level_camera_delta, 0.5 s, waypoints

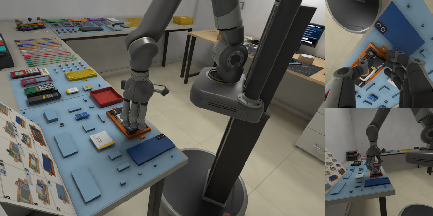R -45 465 593, 0 100 -2, -22 -2 -97, 31, tips 0 -27 174, 30 27 177, 0 27 177, -30 27 177. Base. Camera 534, 6 56 83, 99 -10 0

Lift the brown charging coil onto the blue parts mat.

R456508558501575499503t500497502i500500500m500501501r500500500 B500500500
